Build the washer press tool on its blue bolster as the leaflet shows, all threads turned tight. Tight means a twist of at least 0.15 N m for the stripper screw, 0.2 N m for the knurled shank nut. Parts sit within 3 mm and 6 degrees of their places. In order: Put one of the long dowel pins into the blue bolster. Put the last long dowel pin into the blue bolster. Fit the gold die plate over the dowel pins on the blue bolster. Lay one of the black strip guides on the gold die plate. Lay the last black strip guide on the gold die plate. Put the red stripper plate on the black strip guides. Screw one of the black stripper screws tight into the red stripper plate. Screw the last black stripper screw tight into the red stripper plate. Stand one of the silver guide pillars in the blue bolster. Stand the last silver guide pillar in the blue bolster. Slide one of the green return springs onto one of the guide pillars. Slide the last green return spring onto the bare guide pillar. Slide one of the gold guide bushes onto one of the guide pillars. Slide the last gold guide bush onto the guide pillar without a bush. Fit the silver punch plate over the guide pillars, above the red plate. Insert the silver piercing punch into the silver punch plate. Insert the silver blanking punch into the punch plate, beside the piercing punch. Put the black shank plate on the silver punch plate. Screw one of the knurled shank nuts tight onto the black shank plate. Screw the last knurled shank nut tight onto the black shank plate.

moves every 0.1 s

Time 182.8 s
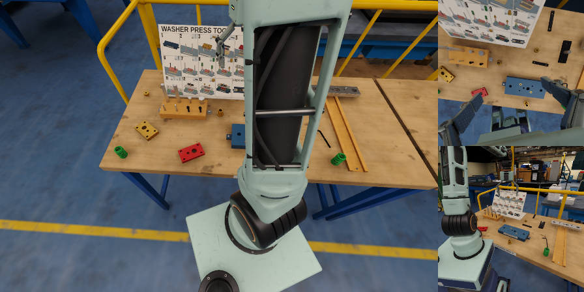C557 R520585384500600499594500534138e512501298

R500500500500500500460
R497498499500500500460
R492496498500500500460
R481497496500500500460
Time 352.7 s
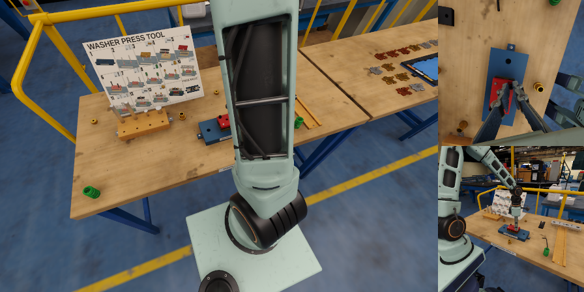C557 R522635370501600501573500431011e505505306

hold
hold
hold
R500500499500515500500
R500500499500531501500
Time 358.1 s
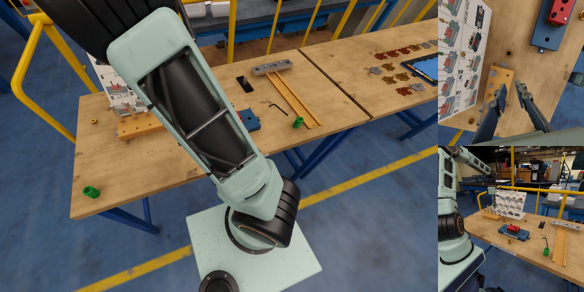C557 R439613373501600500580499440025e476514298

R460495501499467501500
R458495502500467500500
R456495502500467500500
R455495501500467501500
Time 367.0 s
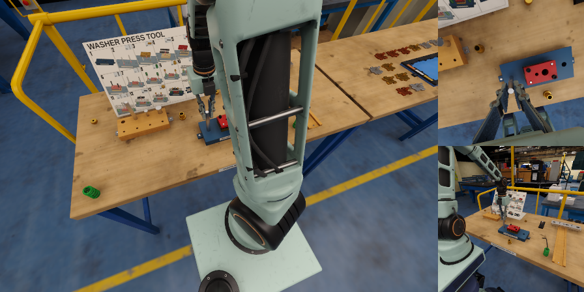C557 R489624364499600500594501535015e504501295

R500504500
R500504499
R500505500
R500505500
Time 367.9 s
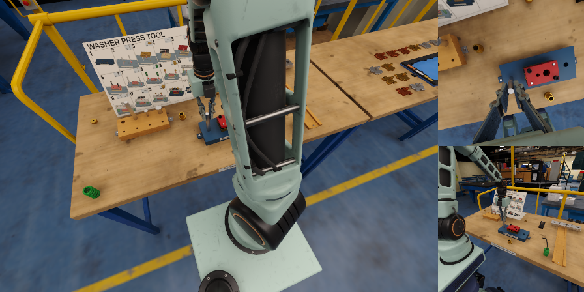C557 R489626364499600500594501535015e503502296

hold
hold
hold
hold
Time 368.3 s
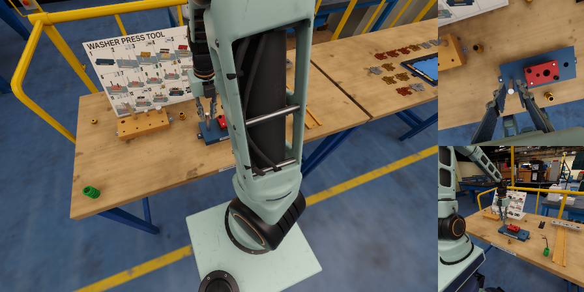C557 R489626364499600500594501535028e503502296

hold
R500493500
R499485500
R496472500
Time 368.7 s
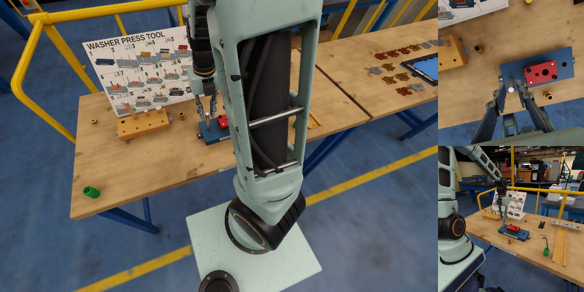C557 R489623364499600500594501535028e504501294

R491463501499500500510
R475466505
R458476508e484504501
R448487510500500499500
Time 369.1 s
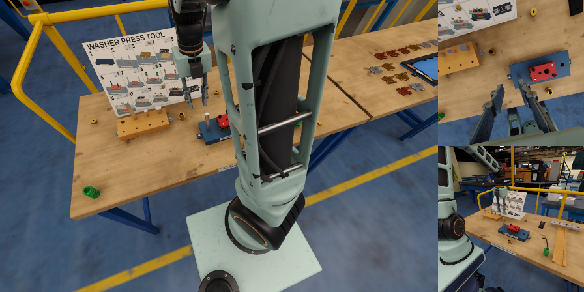C557 R478609366499600499594501535038e504501291

R446494510
R445497510
R445499510
R445500510500500500500
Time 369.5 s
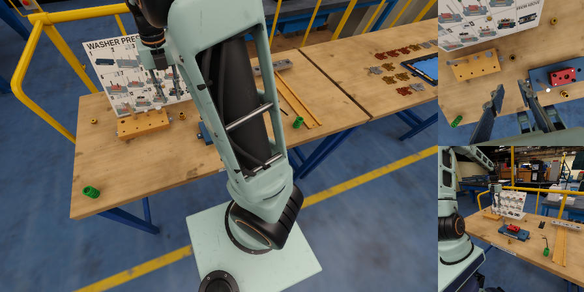C557 R455607370500600499594500535038e491506297

R446501511
R446501511
R446501510
R446502510
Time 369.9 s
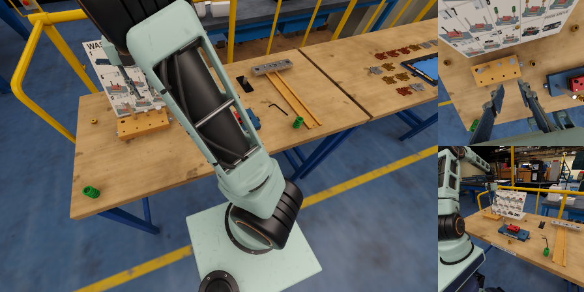C557 R431607375501600499594499535038e477516304

R450503510
R456505509
R463507507
R477510505
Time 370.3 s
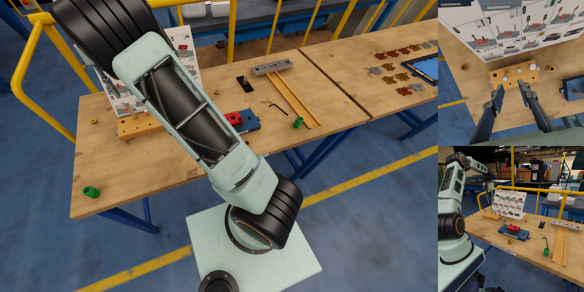C557 R412609379501600499594499535038e466529311

R489512503
R497509501
R499504500
R500502500500500500500
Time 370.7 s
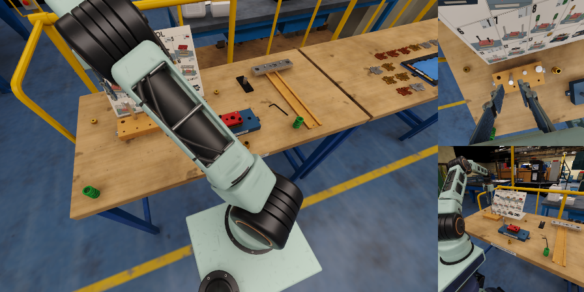C557 R409613379500600500594500534038e464532313

R500501500
hold
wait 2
R500504500
R500509501
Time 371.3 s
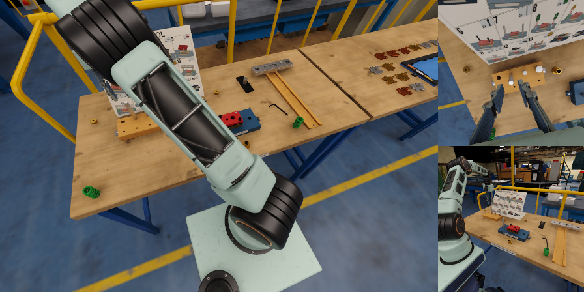C557 R409614379501600499594500534038e464532313

R500518501
R501524500
R500524500
R500519500e495504498
